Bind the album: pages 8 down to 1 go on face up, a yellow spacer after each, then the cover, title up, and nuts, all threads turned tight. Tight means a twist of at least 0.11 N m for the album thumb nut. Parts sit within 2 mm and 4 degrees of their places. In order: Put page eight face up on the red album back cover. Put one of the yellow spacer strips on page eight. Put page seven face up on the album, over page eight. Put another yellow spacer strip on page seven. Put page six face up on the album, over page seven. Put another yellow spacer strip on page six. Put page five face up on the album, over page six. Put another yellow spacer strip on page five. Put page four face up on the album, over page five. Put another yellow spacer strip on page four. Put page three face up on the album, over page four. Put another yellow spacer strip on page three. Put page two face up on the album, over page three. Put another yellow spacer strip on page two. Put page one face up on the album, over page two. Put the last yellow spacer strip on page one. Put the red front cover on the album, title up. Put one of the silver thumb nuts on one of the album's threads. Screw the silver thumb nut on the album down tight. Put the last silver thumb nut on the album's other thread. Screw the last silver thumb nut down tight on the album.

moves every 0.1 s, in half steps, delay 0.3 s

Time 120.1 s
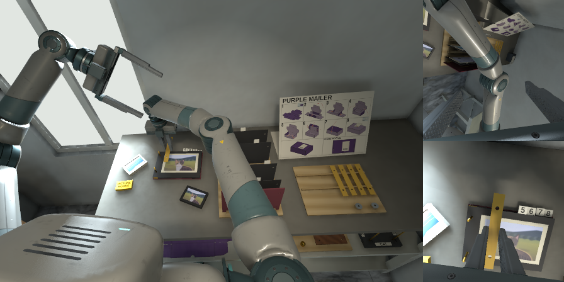C548 R433704429500600500600500497020e495624371 L447597390583554485555428542126e346604343

hold
R505498498 L505498498
R508498497 L507498498
hold
hold
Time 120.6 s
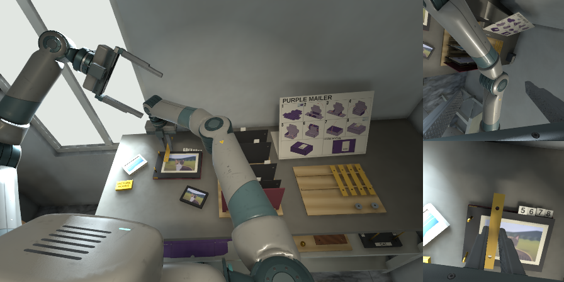C548 R433704429500600500600500497020e495624371 L447597390583554485555428542126e346604343

hold
hold
R484502485
R463508473
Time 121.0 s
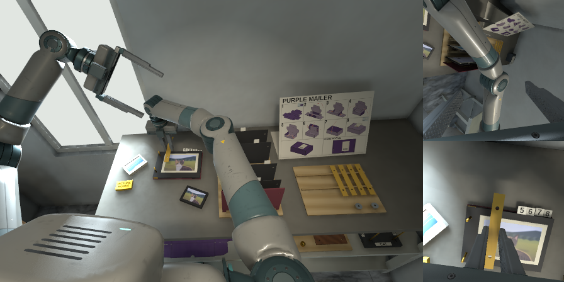C548 R433704429500600501600500497020e496624372 L448597390583554485555428542126e346604344

R443514458
R435518453
R435518453499502502500
R443516458e449510482
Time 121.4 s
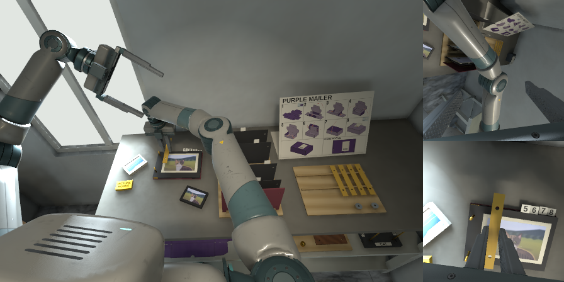C548 R430705427500600500600500497020e495624371 L448597390583554485555428542126e346604344

R460514469e461510485
R479512481
R493512491
R500512496
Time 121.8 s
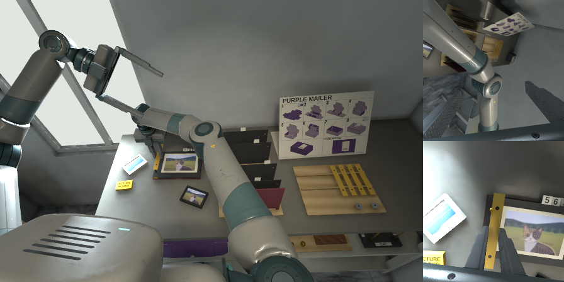C548 R419708420500600500600500496020e486626369 L448597390583554485555428542126e346604344

R503514497
R501520496
R503532497
R503542497
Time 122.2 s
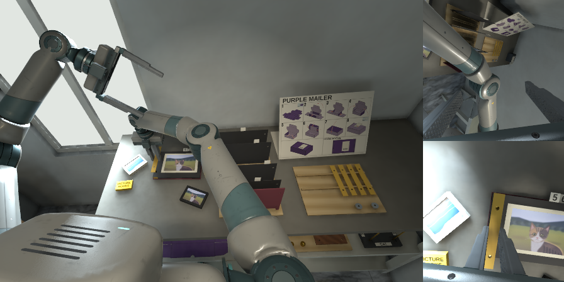C548 R418710419500600500600500496020e485627368 L448597390583554485555428542126e346604344

R503536497
hold
hold
L504498495
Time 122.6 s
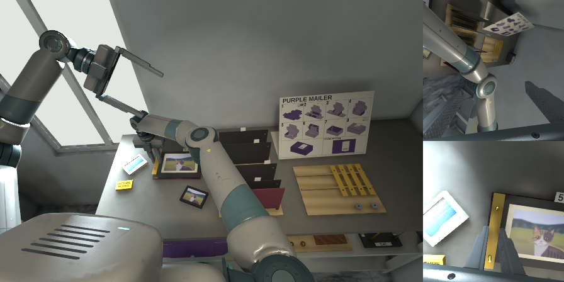C548 R418716419500600500600500496020e484631367 L448597390583554485555428542126e346604344

hold
hold
R503496497500500500510
R503496497500500500506
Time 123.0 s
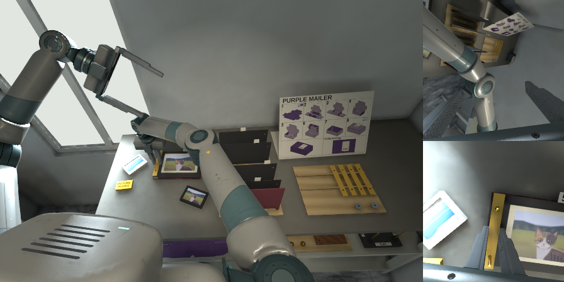C548 R418718419500600500600500496020e484632367 L448597390583554485555428542126e346604344

R503492497
R503470497
R505444498500498500500
R514416501498490499500
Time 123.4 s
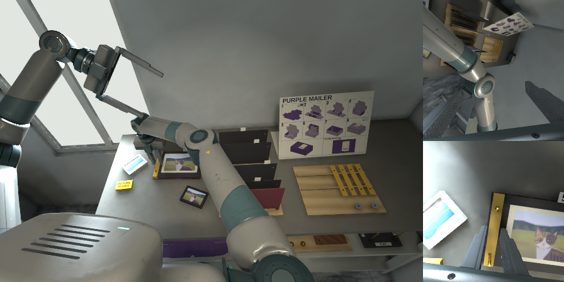C548 R418718419500600500600500496026e483632367 L448597390583554485555428542126e346604344

R531402508496478499500e522444511
R560394517495456496500
R589394526492434493500
R607388529490422492500
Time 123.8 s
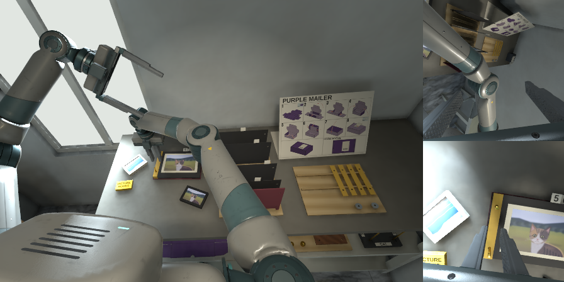C548 R419707420500600500600500500026e486626369 L448597390583554485555428542126e346604344

R614380528488420491500
R615372524488422491500
R619370521488424491500e551426507
R621372520488426491500
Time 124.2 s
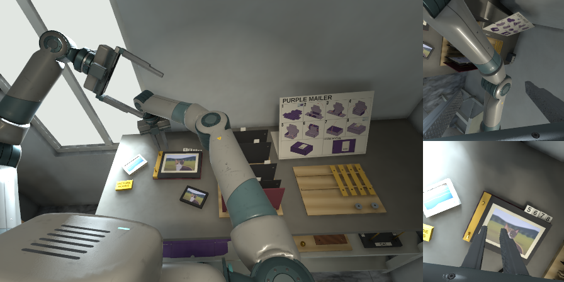C548 R431693424504600497595497531026e493618371 L448597390583554485555428542126e346604344

R626376518488428491500
R635388517488426491500
R644400516488426491500
R656422518490424494500e592456500
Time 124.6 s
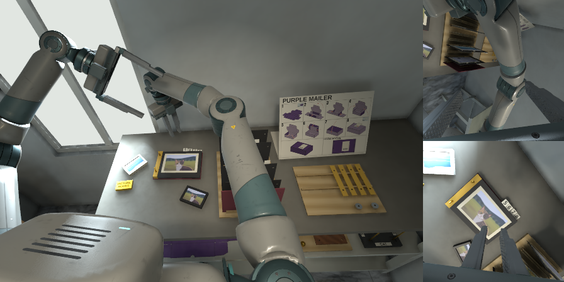C548 R449673428510599494574497567026e503607373 L448597390583554485555428542126e346604344

R663446517490424494500
R668482515490430492500
R665518511492438493497
R657550510492448493500
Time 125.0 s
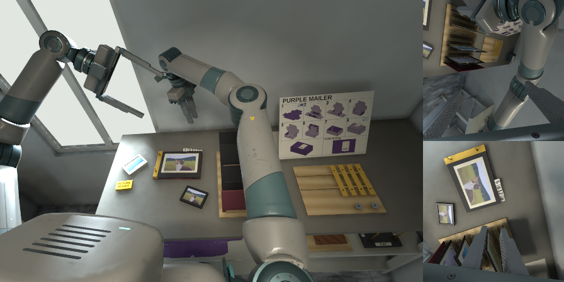C548 R471658431517598494542499591026e517598373 L448597390583554485555428542126e346604344

R643570509493458495500e601536490
R610576505495472496500
R575572500497482497500
R540550496
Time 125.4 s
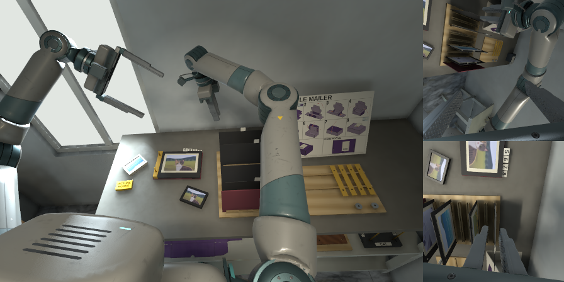C548 R497660433522597496509502600023e537597372 L448597390583554485555428542126e346604344

R517526496500496500500
R505508498
hold
hold
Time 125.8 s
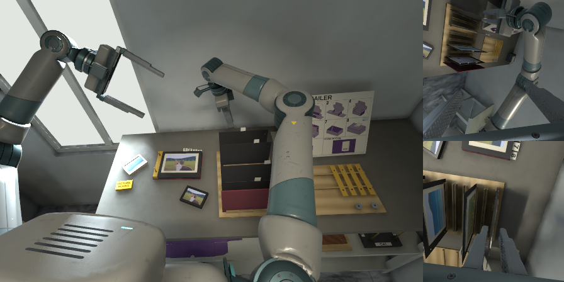C548 R509671433524597496499504600023e548602370 L448597390583554485555428542126e346604344

hold
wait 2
R497498497
hold
R497498497
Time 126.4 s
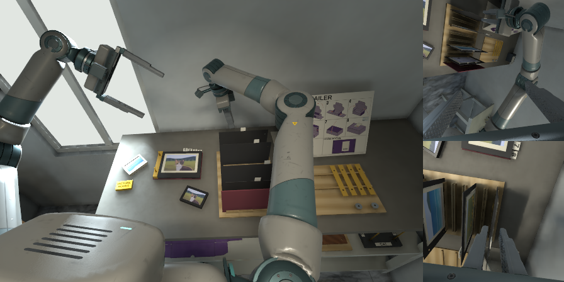C548 R509672433523597496499504600023e549603370 L448597390583554485555428542126e346604344

hold
hold
hold
R506524496
R511550494
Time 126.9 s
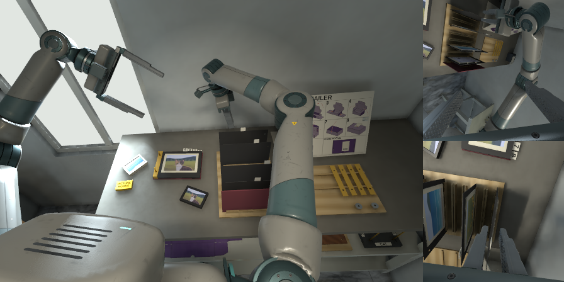C548 R509672433523597496499504600023e548603370 L448597390583554485555428542126e346604344

R520578493
R522590494
R524590494e505548504
R519578495
R515552495501500498500
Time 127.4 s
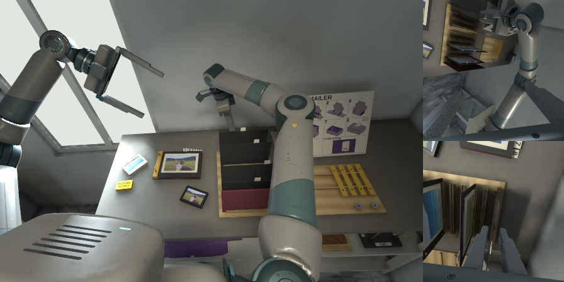C548 R511680433523597496499504600023e551609370 L448597390583554485555428542126e346604344

hold
hold
R501502498500500500477
hold
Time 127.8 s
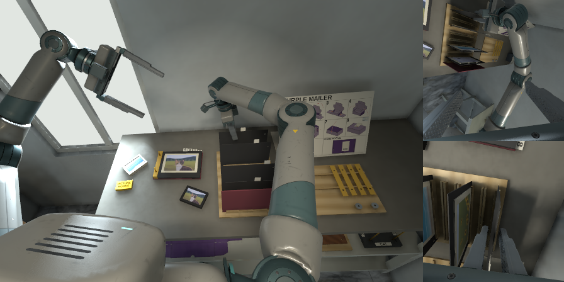C548 R514691432524597496499504600023e552613370 L448597390583554485555428542126e346604344

hold
R500498496
hold
hold
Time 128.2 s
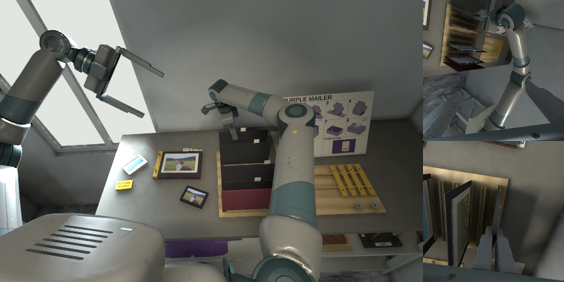C548 R514692433524597496499504600004e552614370 L448597390583554485555428542126e346604344

R499476497 L511512504
R496450500 L523526513501502498500
R491420501 L541544522
R486400503 L551554524501504496500
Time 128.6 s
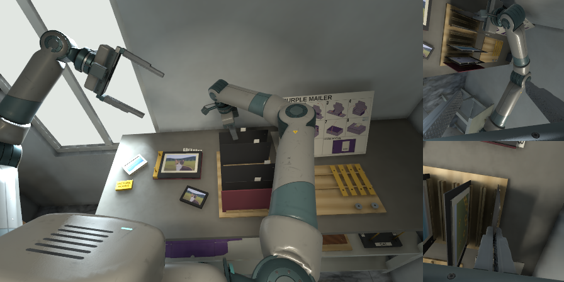C548 R514692433524597497499504600004e552614370 L448597390583554485555428542126e346604344

R479378505e466440504 L554552517e534532522
R473358504e458428503 L548542508
R464344503e448420501 L532526500
R461336500500498500500e445422498
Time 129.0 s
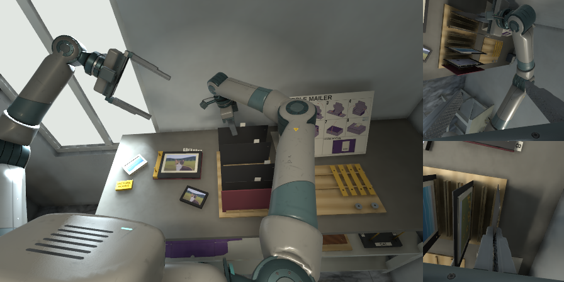C548 R513683433524597496499504600004e551609370 L453603393583554484555427541126e350608346

R458338488500490504500e461424491
R455342474501478513500e487426484
R450362446503456525500
R447378421504436538500
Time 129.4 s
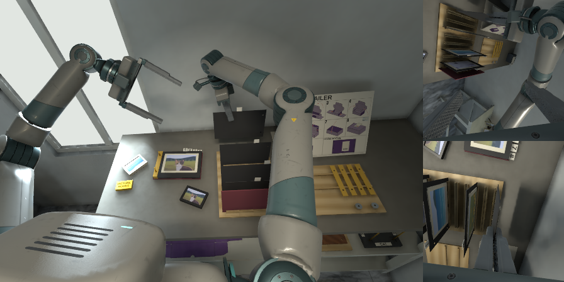C548 R508661434524597496499504600004e546597370 L459608394583553484555427540126e353611348

R442394396506418550500
R441400378508408557500
R436404367506402561500e611512458
R436402361506400561500e597520461
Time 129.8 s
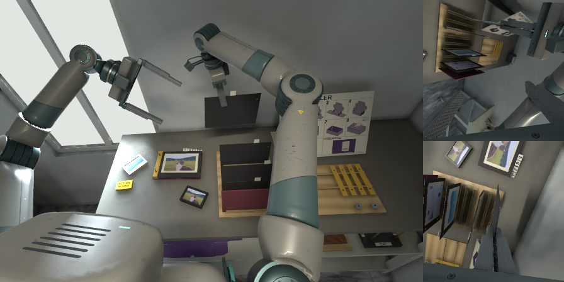C548 R500638428514599501480502598004e549586366 L459609394583553484555427540126e353611348

R435402360506398561500e576528470
R437402359506400561500e557536480
R442410370506406556500e539538489 L499498497
R452420382506418550500
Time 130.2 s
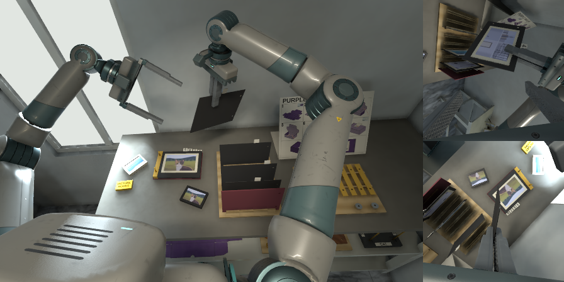C548 R491623409481598505436484576004e567586359 L459608394583553484555427540126e353611348

R463436408504436540500
R473454431504452529500
R483472457502472518500
hold
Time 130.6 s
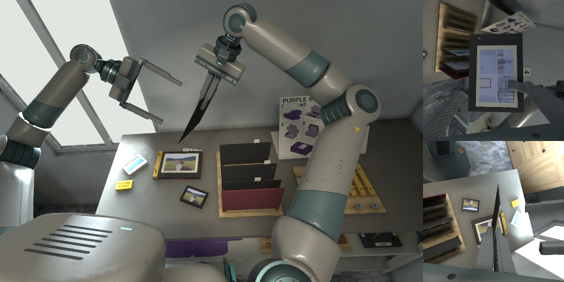C548 R481608387451587490416456531004e576592356 L459608394583553484555427540126e353611348

hold
R498496495499498502500
hold
hold
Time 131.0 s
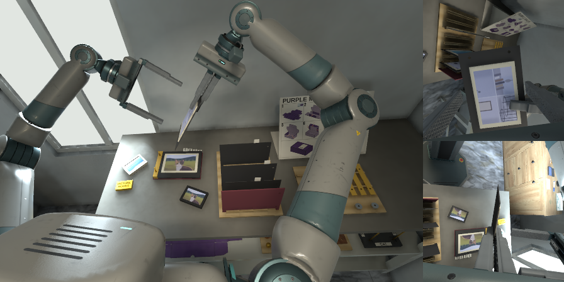C548 R478603381445582483416448517004e576594356 L459608394583553484555427540126e353611348

hold
hold
L497498497
L495498496
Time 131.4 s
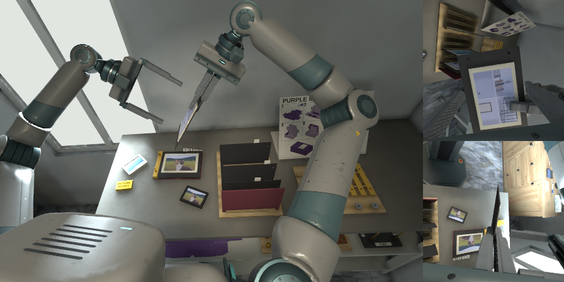C548 R478603381445581482417447516004e576594356 L459608394583553484555427540126e353611348

hold
hold
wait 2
L519510497
L538524496498500499500
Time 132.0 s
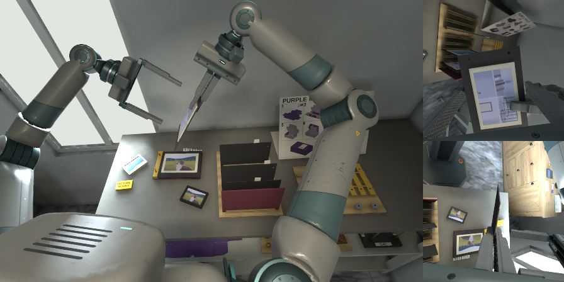C548 R478603381445581482417447516004e576594356 L459608394583553484555427540126e352611348

L559536493
L568540490
L558536489
L545526490
L525514491
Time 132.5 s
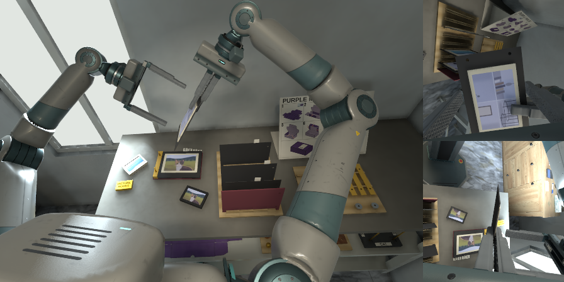C548 R478603381445581482417447516004e576594356 L463611394583553484555427541126e355613349

L511506494e507502503
Le502496501
L500500496500500500475
hold
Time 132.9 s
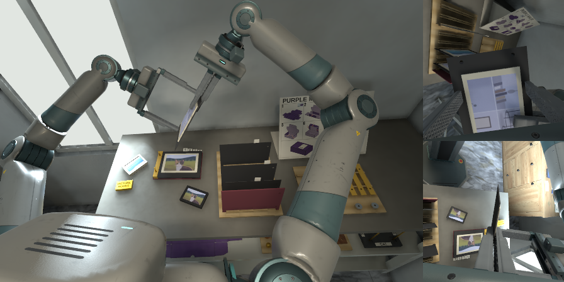C548 R478603381445581482417447516004e576594356 L472616393583553483555427541126e359616351

hold
hold
hold
hold
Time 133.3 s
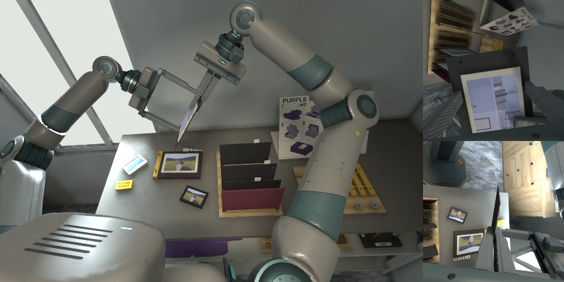C548 R478603381445581482417447517004e576594356 L472617393584552484554427541126e358615351

hold
hold
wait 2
R497498497502500501522
hold
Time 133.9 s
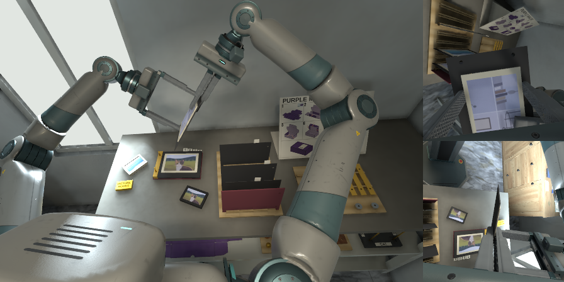C548 R478603381445581482417447517004e576594356 L472617393584552483554427541114e358615351

hold
hold
R508486501 L491510496500498500500
R523466507 L477530493499496502500
R551444522496512499500 L463564501496488509500
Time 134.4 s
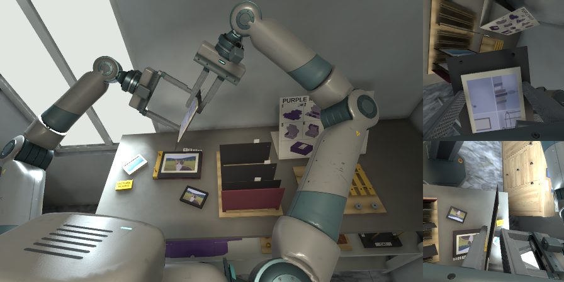C548 R478603381444581482417447517026e576594356 L472617393583553483555427541114e358615351

R582430543491530496500e520466478 L453596516490474524500
R611438563483552493500e538462463 L448624533483458538500
R633460576478574491500e552470454 L446642550478444551500
R647494579473590487500e567490445 L443652557474434561500
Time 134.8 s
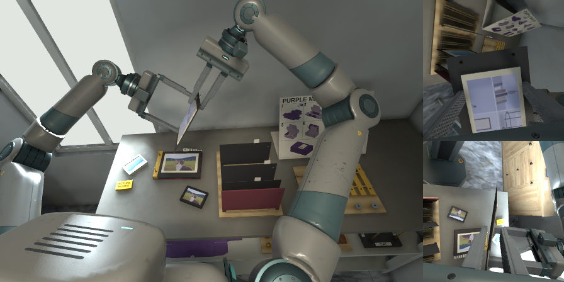C548 R481599382444581482417447518026e577593356 L470621393583554485555428543114e356617350

R651530575471602486500e575506441 L439658562472430564500
R650562566469606486500e581520435 L436658563472428566500
R644586555471606486500 L433658562472428566500
R640602544471600486500 L432654559474428567500e587474536
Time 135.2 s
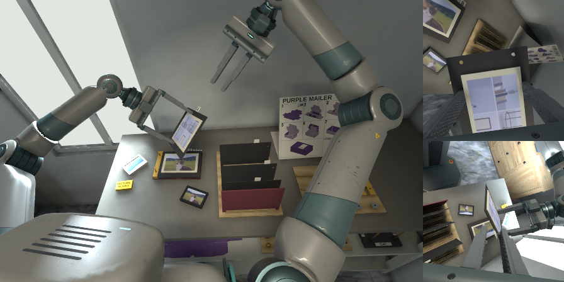C548 R503593394444582495430456556026e588588346 L461645400567574500555451568114e352613348

R633614533473594487500 L431652555474430565500e606486542
R630620523475590488500 L435646550476434561500
R627626516477586489500 L443636542479442554500
R623628510477582489500 L456622530484456541500
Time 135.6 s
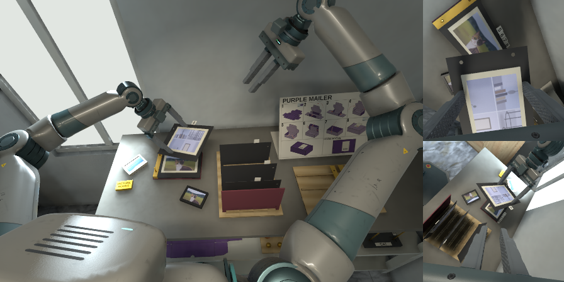C548 R526606403451587511470472591026e600594335 L451670411535593506536480591114e364609353

R619632504477580489500 L469608518489470528500
R617632499477578489500e539538451 L479596509493482517500
R616632494478576489500 L487584501
R618632489478574489500 L494564498500496504500e526536506
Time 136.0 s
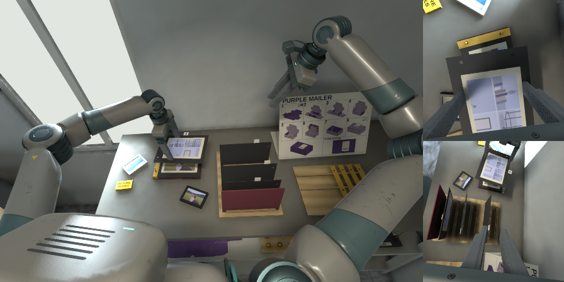C548 R544623406462591518509484598026e608600328 L444690417508600502512497599114e376612357

R620634485478574491500 L497538497
R619634480478574491500
R619632476478574489500
R619630471478574489500
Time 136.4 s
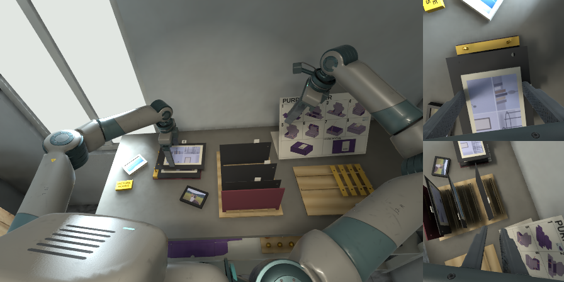C548 R565647406476595519552496585026e615608317 L441705418500600500504500600114e383620358

R621628466478572489500
R622624462480570490500
R624622458480568490500
R626616453482562491500
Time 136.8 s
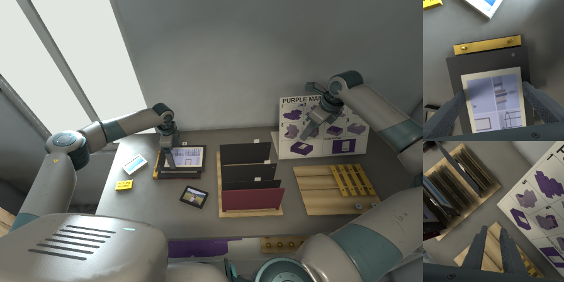C548 R581666403486598515579501562026e618612312 L441706418500600500504500600114e383620358

R627612449484554492500
R626608447488546493500e511516478
R622604447490540494500
R600598453491530494500
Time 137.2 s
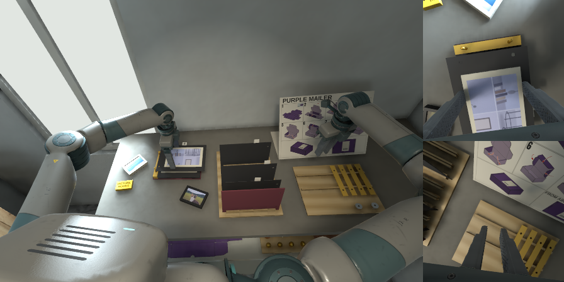C548 R601686397495600508596503528026e620617308 L441706418500600500504500600114e383620358

R566590468495518496500
R533568481
R512540492501504498500
hold
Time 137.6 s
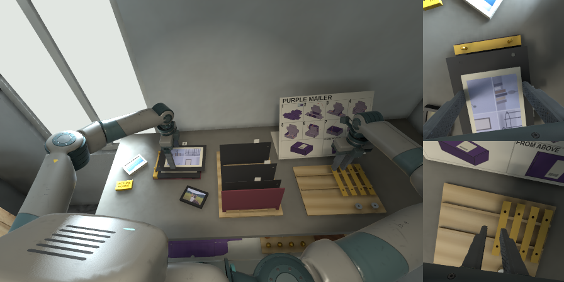C548 R620703389499600501600501505026e621619304 L441706418500600500504500600114e383620358

hold
hold
R499498497
hold
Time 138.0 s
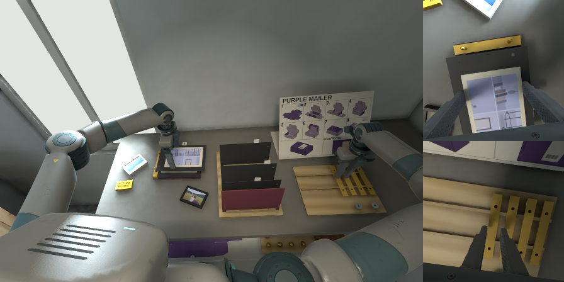C548 R624712387500600500600500501026e621621304 L441706419500600500504500600114e383620358

R497506497 L487500499
R495518496 L470504501
R495528496 L456508502499500502500
R494528498 L459508501
R496526499500500500500 L470508501
